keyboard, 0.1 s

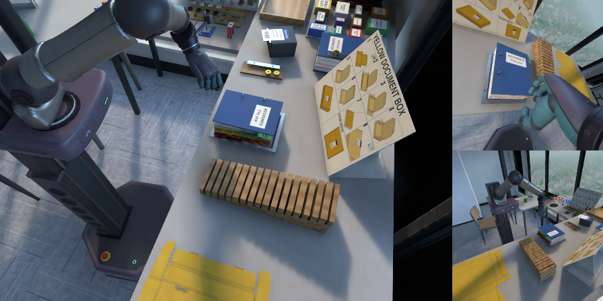R -68 727 726, 0 100 0, 69 0 -72, 18, tips 17 24 106, 17 70 108, 6 44 74, -9 40 66, -21 39 59. Base. Camera 882, -1 84 54, 100 2 0

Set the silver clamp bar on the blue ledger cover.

B 5 28 -1.3
